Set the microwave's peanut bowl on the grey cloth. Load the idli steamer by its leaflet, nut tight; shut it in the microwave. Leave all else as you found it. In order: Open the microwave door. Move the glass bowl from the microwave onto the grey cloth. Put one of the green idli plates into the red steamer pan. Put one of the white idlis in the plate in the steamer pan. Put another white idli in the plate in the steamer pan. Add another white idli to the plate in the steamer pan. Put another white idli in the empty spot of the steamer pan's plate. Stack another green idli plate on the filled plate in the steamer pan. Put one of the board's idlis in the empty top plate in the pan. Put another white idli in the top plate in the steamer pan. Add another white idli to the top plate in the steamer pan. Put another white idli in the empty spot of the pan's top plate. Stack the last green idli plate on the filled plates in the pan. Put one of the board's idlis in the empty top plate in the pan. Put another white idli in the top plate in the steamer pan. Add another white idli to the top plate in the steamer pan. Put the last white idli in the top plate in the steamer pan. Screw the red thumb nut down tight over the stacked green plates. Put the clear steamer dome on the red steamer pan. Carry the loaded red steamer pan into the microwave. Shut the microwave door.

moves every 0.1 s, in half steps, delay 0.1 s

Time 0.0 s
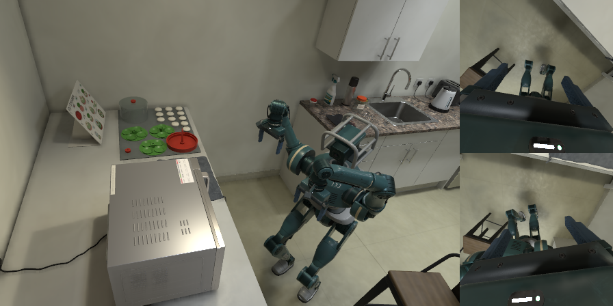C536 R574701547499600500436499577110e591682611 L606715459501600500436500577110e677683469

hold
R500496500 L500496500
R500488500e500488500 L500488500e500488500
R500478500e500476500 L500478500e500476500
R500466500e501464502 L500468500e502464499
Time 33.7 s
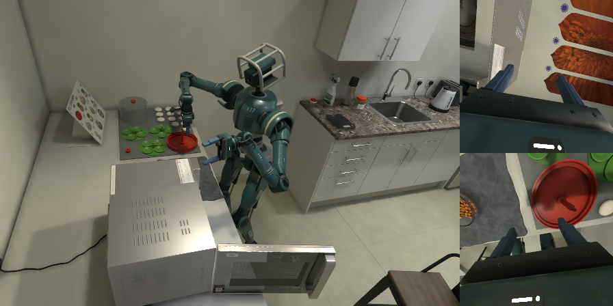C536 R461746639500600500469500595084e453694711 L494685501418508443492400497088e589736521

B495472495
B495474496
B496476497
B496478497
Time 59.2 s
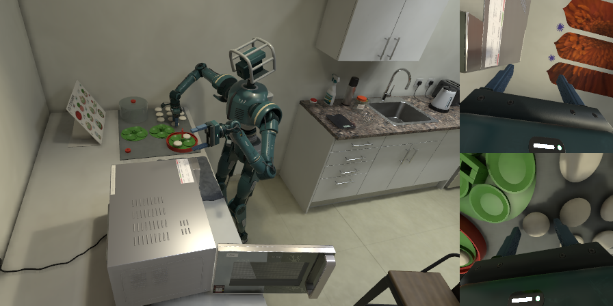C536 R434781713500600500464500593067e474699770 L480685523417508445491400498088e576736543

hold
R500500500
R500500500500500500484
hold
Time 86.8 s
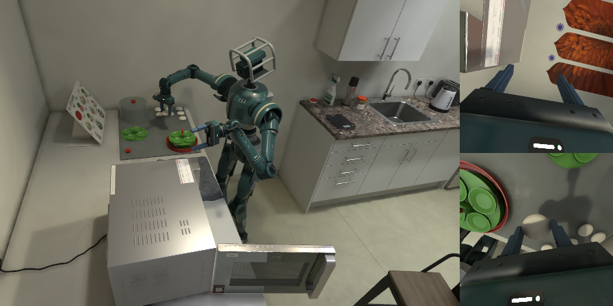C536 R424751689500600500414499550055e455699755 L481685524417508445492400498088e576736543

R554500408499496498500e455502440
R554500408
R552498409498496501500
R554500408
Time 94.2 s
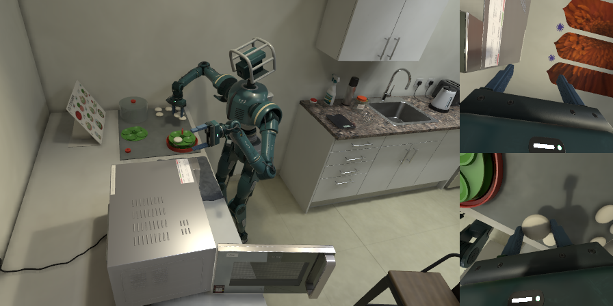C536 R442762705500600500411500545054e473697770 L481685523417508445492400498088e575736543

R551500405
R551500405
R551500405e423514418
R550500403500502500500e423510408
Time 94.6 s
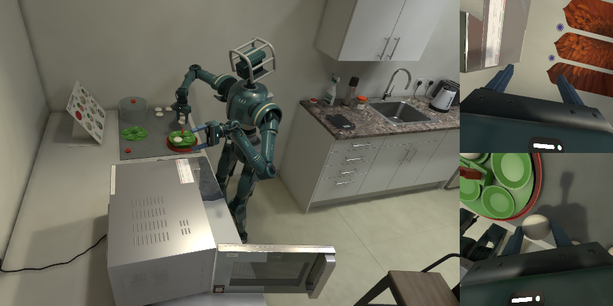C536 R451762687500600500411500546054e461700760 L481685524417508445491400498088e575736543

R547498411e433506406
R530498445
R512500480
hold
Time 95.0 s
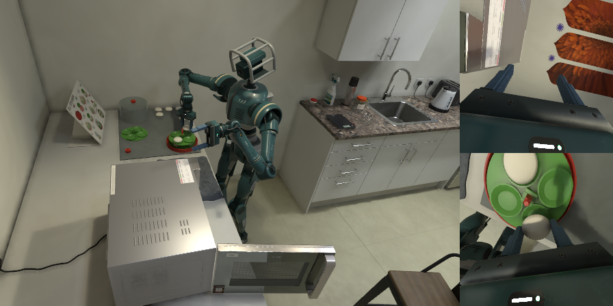C536 R460762669500600500411500546054e447702742 L480686523417508445491400497088e576736543

hold
hold
hold
R498524501
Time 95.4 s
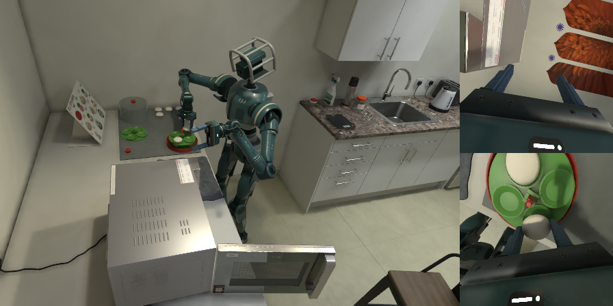C536 R460762669500600500411500546054e447702742 L481685523417508445492400498088e576736543

R496544501
R496542501
R498526501498500501510
R500514500
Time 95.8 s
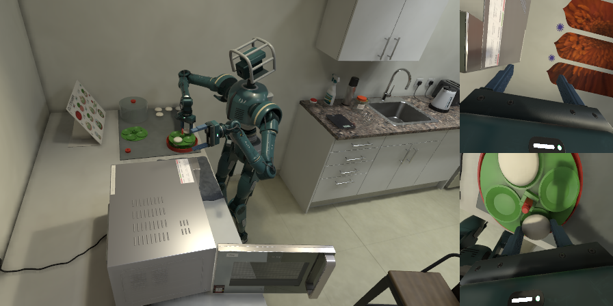C536 R459769669500600500411500546055e447704742 L480685523417508445491400498088e576736543

hold
hold
R499494503
R495472519500506500500
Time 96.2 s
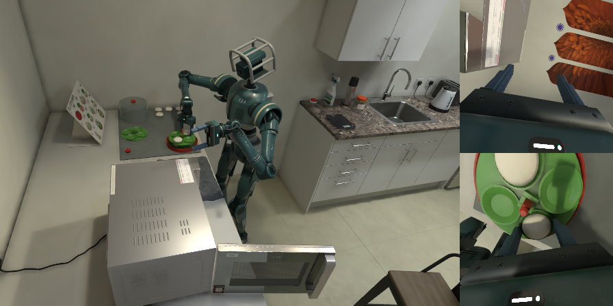C536 R459770669500600499412500547064e447705743 L481685523417508445491400498088e576736543

R490452540500514500503
R485464570500522500500
R479486594500528500500
R477500606502532499500
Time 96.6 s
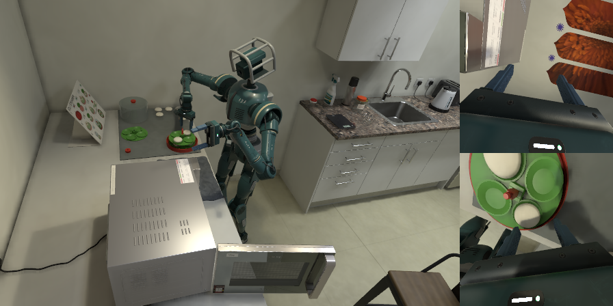C536 R457763680500600499418500557067e458700758 L481685523417508445492400498088e576736543

R475500606502534499500
R476500604500534500500
R477500606500534500500e601484561
R475500606502534499500e596490548
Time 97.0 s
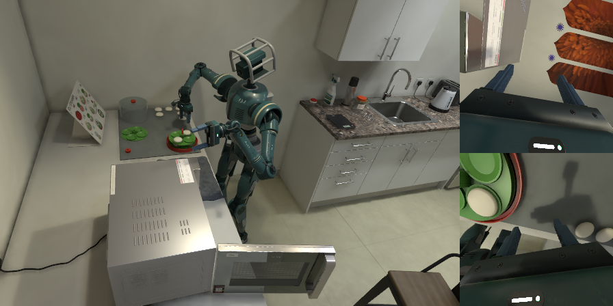C536 R452763700500600499432501573067e474697771 L481685523417508445492400498088e576736543

R475500606503534501500e593490539
R475502606503532501500e584490529
R478506603500532500500
R481530583500526500500
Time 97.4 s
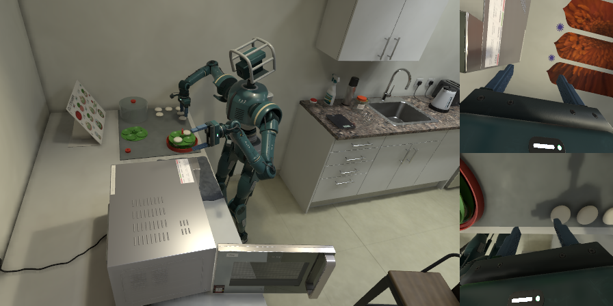C536 R447764725500600500454500589067e498694780 L481685523417508445492400498088e575737543

R487552559502518499500
R493542531502510499500
R497516510
R500502500501500502500
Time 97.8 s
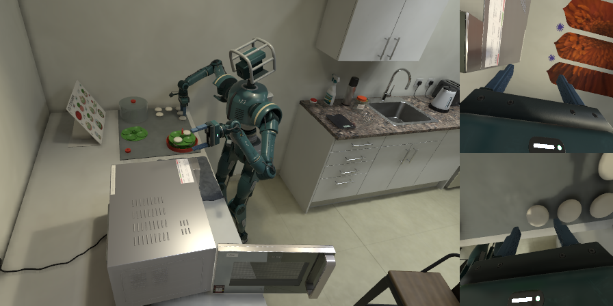C536 R445771736501600499466501594067e500693781 L480685523417508445491400498088e575737543

hold
R500500500
hold
R500504500
R498530501
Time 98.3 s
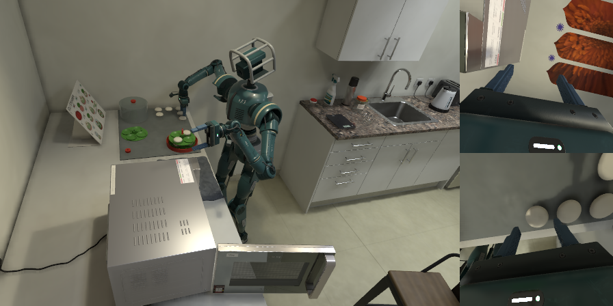C536 R445771736500600500465500594067e500693781 L481685523417508445492400498088e575737543

R494554502
R494556502
R498544501e484510498
R502524499e490508497
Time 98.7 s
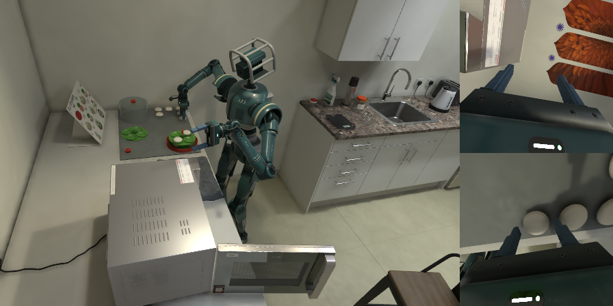C536 R444781737500600500465500594067e495694780 L480685523417508445491400498088e575736543

Re495502498
hold
R500500500500500500484
R500500500
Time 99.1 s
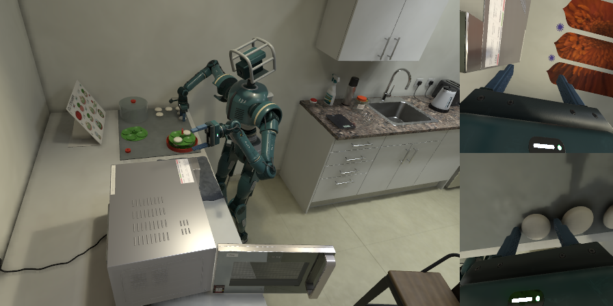C536 R444783736500600500465500594067e495694779 L481685523417508445492400498088e576736543

hold
hold
R500500500500500500494
hold
R500492500
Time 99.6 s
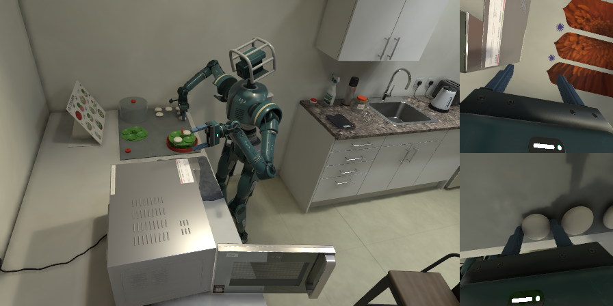C536 R444783736500600500465500594054e495694779 L481685523417508445491400498088e576736543

R499454498
R500412494
R502392484e530502505
R505394470500502500500
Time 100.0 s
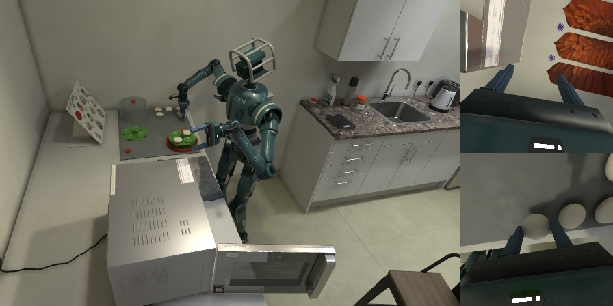C536 R444771736500600500465500594054e500693781 L481685523417508445492400498088e575737543

R512410448500512500500
R517428429499522498500
R521452410499530498500
R523472399499534498500
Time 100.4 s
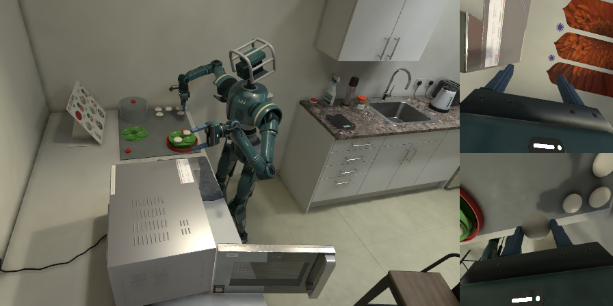C536 R447753724500600500476500597054e494694779 L481685523417508445492400498088e575737543

R524488392500532500500
R526496391500532500500
R529500392500532500500
R529500392499532498500
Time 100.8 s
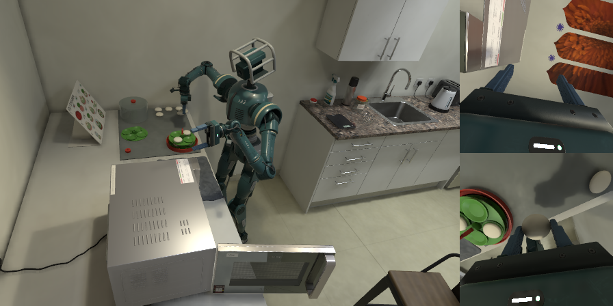C536 R451751704500600500496500600054e479696773 L481685523417508445491400498088e575737543

R529500392499532498500e393516413
R529500392500532500500e399508400
R531500391500532500500
R531500393500532500500
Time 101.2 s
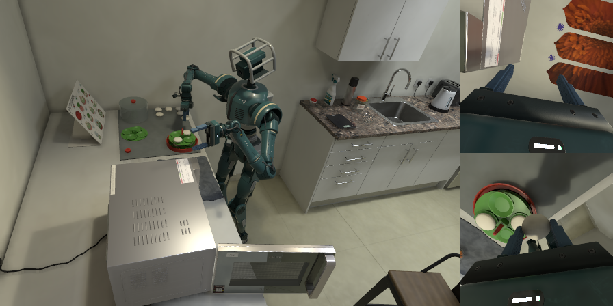C536 R457751681500600500519500598054e456699755 L480685524417508445492400498088e575736543

R531504393498532501500
R530514400498530501500
R524546424500522500500
R516572453500512500500
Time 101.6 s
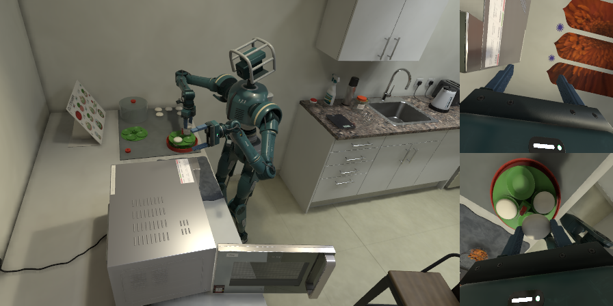C536 R463752658500600500541500591054e441702730 L481685523417508445491400498088e575736543

R507554480498506501500
R502520495
R500502500
hold
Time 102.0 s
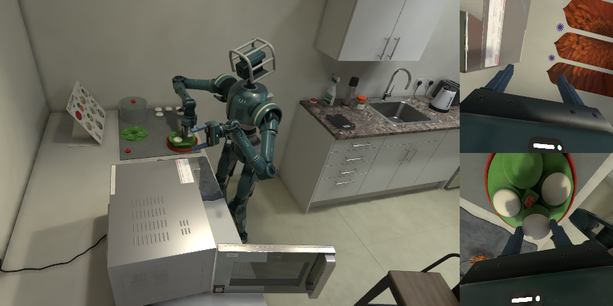C536 R465762652500600500547500588054e440707722 L480685524417508445491400498088e575736543

hold
hold
R500522500
R500542500
R501542502e502510499
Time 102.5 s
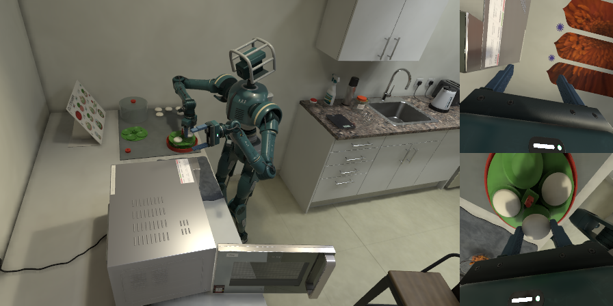C536 R465765652500600500547500588054e440709722 L481685523417508445492400498088e575737543

R501528502499500498510e501504504
R500512500
R500504500
hold
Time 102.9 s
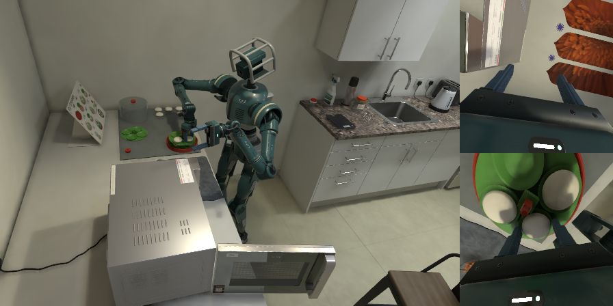C536 R465770652501600500547500588064e440710723 L481685523417508445492400498088e575736543

R500492500
R498454501
R495418508500500500504
R485414532503506501500
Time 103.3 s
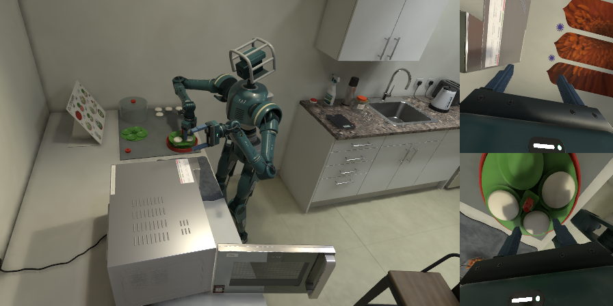C536 R464761652500600499547500588068e440706724 L481685523417508445492400498088e575736543

R472432560503512503500
R461462582503516503500
R455486595503518503500
R453498600505520502500
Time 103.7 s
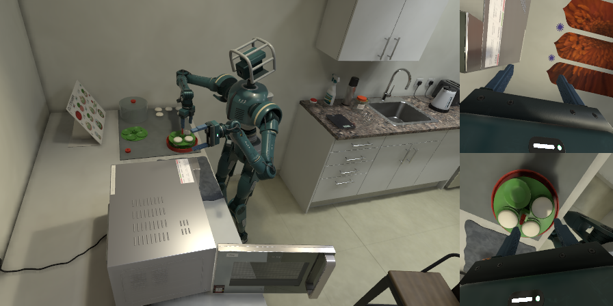C536 R457752668498600502556500583068e446701741 L481685524417508445492400498088e576736543

R453500600505520502500
R455502599503518503500
R452502598503518503500
R452500598503520503500
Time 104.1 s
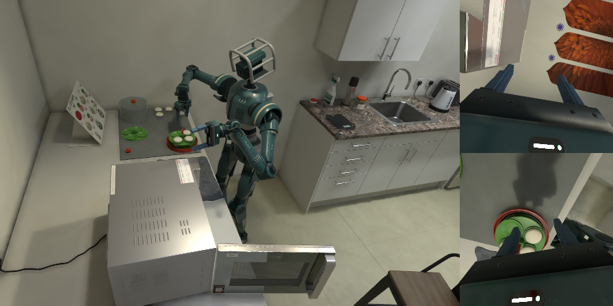C536 R449752687497600504566499575068e458699757 L481685523417508445492400498088e576736543

R453500600506520504500
R453500600506520504500
R453500600503520503500e564492542
R453500600503518503500e559498535
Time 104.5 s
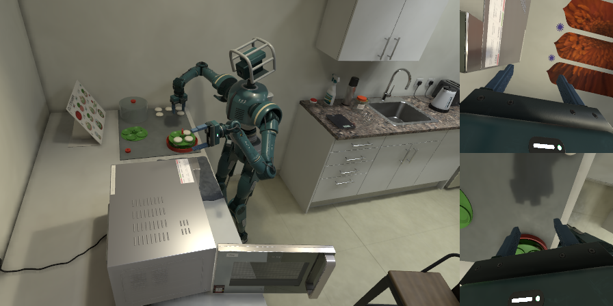C536 R439752709496600507576498565068e473696770 L481685523417508445492400498088e576736543

R455500599504518505500
R454500597506520504500
R453500600505520502500
R453500600503518503500
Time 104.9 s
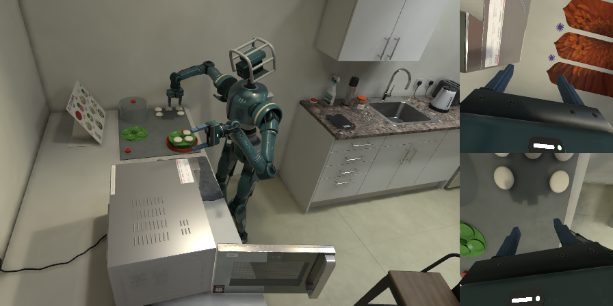C536 R429752733496599511586498552068e487695777 L481685523417508445492400498088e576736543

R455502599504518505500
R455504599506520504500e513506506
R454510597506520504500
R457532588503520503500
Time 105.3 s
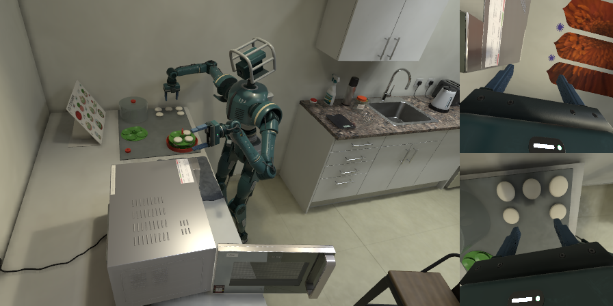C536 R421752751495599514591499541068e490695778 L481685523417508445492400498088e576736543

R465556576503516503500
R479582551503510503500
R489590526
R497562508
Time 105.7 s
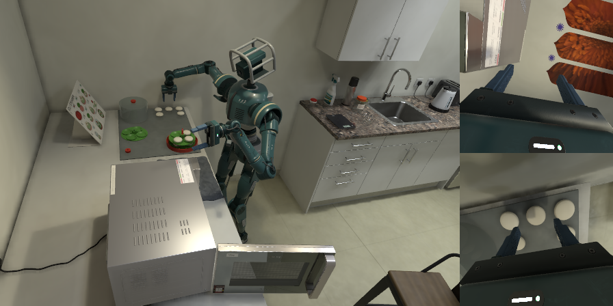C536 R415766766495599516595500531068e488695777 L481685524417508445491400498088e575736543

hold
hold
R500500500
hold
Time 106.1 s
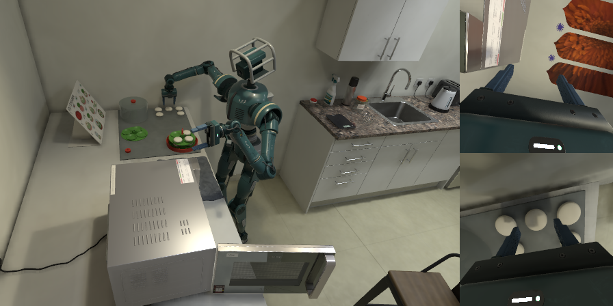C536 R414771766495599516595500531068e486695777 L481685523417508445492400498088e575736543

hold
R497530499
R496556501
R497560503
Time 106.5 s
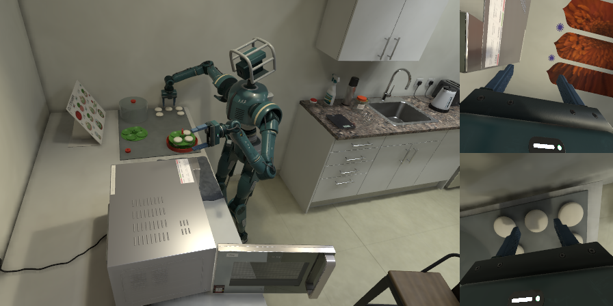C536 R414775766495599516595500531068e485695776 L481685523417508445492400498088e575736543

R498544505
R499522503
hold
hold
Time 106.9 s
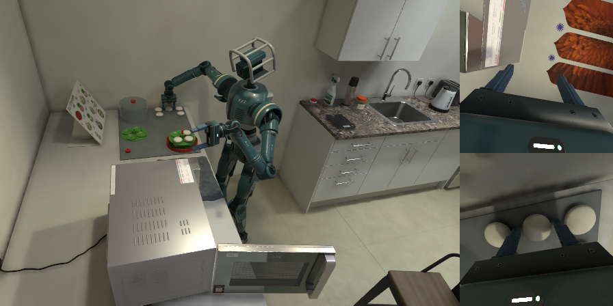C536 R413783767495599516595500531068e481696775 L481685523417508445492400498088e575736543

R500500500500498500483
hold
hold
hold
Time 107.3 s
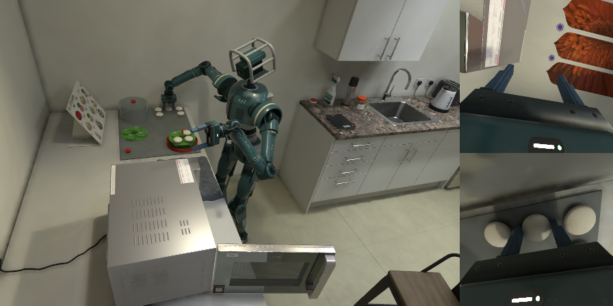C536 R413783767495599516595500532055e481696775 L481685523417508445492400498088e575736543

R502492499
R500454496500500500494
R501412487e527500513
R510402464500494500500
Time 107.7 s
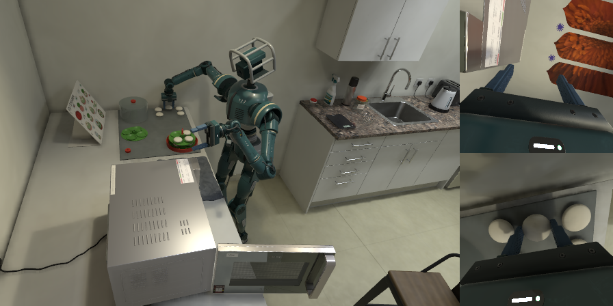C536 R414774766494599516595500532054e485695776 L480685523417508445491400498088e575736543

R518420437500488500500
R526452413499480498500
R528478397499476498500
R532494389499476498500
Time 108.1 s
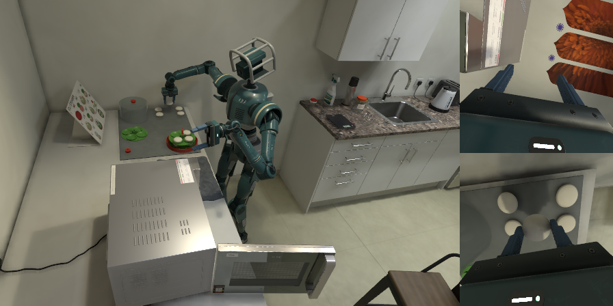C536 R418762752493599516591500542054e487695777 L481685523417508445492400498088e576736543

R534500388500476500500
R534502390500476500500
R532500391499476498500
R532500389497478499500
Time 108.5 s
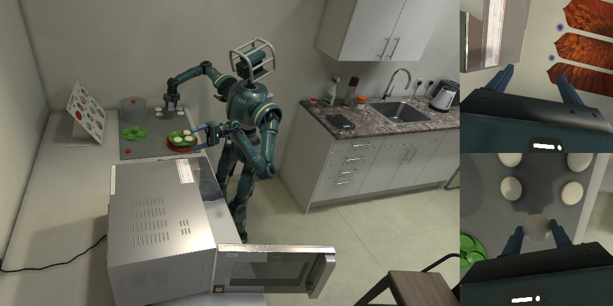C536 R425762725490598515580500559054e478696773 L481685523417508445492400498088e575736543

R532500389497478499500
R534500390500476500500
R534500390500476500500
R532500391500476500500
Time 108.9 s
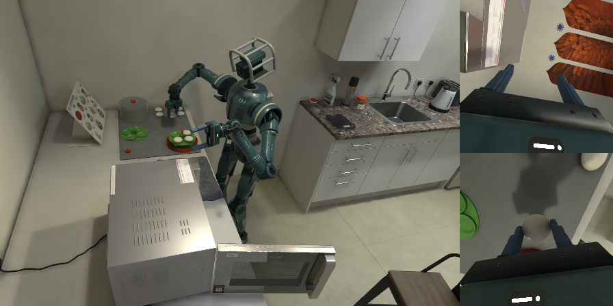C536 R431762704488598513571500571054e469698767 L481685524417508445491400498088e575736543

R532500391499476498500e429514427
R532500391497476499500e431508417
R532500391498476501500
R532500391500476500500
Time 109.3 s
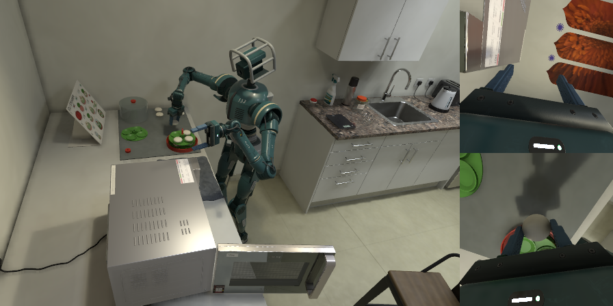C536 R437762681486599510557500582054e453701752 L481685524417508445492400498088e576736543

R530500396500478500500
R519500434
R508500477498496501500
hold
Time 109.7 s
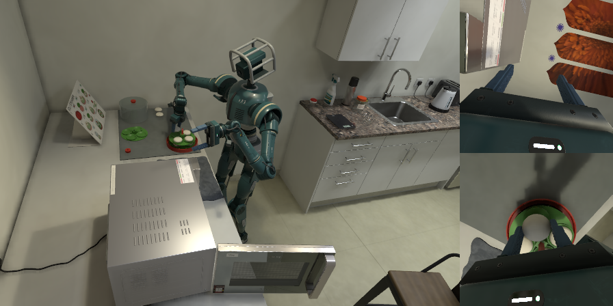C536 R442762663485598509547500588054e443704733 L481686523417509445491400497088e575736543

hold
hold
hold
R498522501
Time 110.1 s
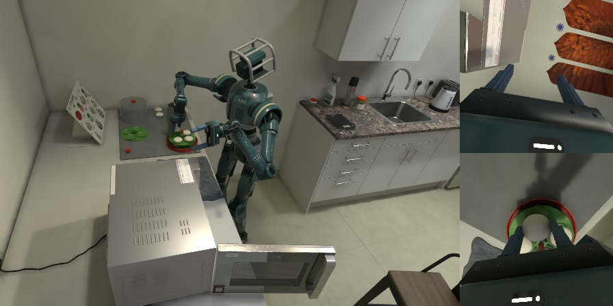C536 R442762663485598508546500589054e443704734 L481685523417508445492400498088e575736543

R496542501
R498542501
R500526500500500500510
R500512500
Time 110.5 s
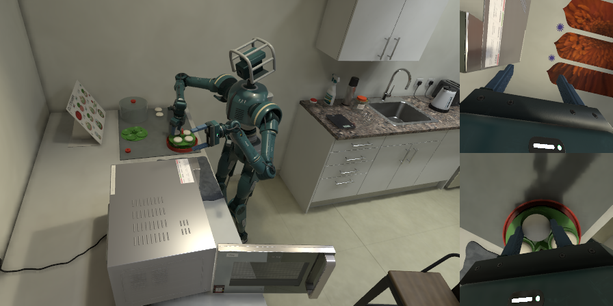C536 R442769664485598508547500589054e443706733 L480685523417508445491400498088e575737543

hold
R500500500
R498494501
R489462500499502498500
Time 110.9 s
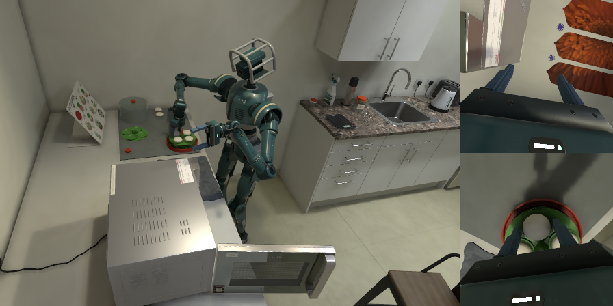C536 R442769664485598508547500588064e443707733 L481685523417508445491400498088e575736543

R473432502499504498492e500470506
R440446506499510496500e502470510
R410480511496516495500
R394500514495518493500
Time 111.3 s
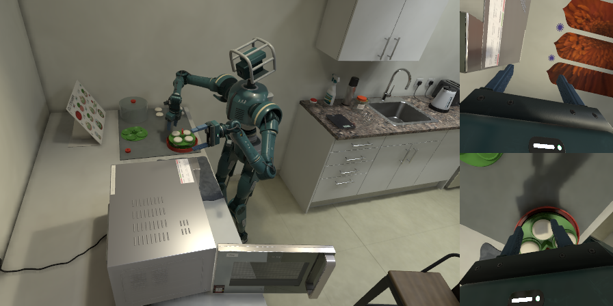C536 R433760665487599508551500586056e443702735 L481685523417508445492400498088e575736543

R391504512496518495500
R391502512496518495500
R393502512496518495500
R391502512494520496500
